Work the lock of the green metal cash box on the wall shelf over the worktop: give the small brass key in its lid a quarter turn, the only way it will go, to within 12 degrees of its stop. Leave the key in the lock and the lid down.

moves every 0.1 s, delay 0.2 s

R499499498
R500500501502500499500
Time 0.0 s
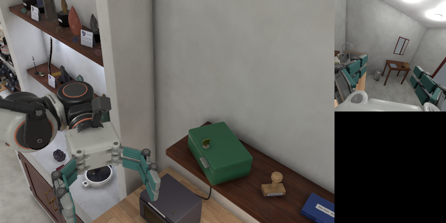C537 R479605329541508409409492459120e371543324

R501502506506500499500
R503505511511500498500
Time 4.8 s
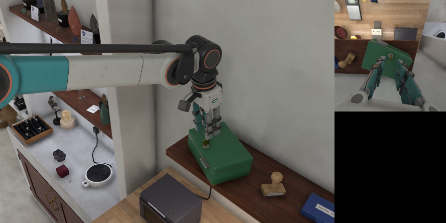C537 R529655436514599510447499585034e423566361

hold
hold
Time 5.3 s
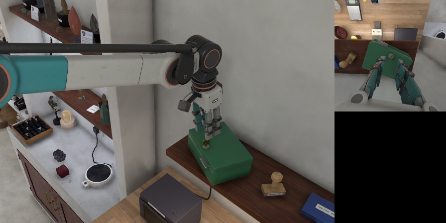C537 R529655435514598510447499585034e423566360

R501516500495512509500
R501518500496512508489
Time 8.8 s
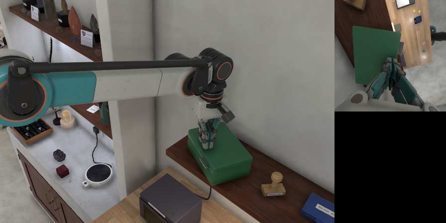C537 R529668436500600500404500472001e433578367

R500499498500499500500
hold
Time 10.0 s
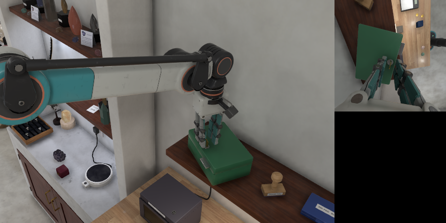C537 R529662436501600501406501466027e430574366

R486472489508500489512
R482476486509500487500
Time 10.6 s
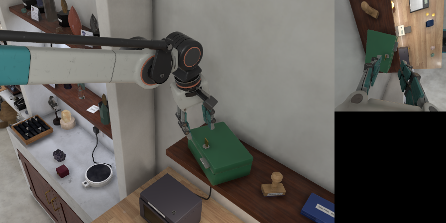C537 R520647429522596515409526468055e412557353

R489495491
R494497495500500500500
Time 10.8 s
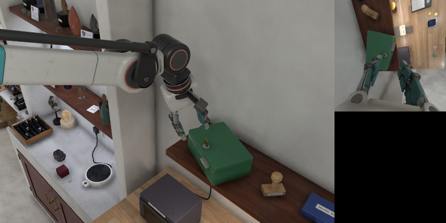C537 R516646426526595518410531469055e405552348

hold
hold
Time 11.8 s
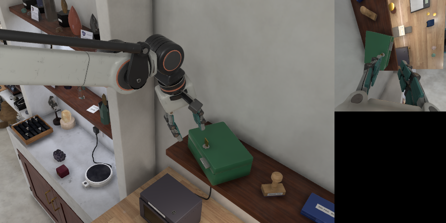C537 R514645424527595518410531469055e402551346

done
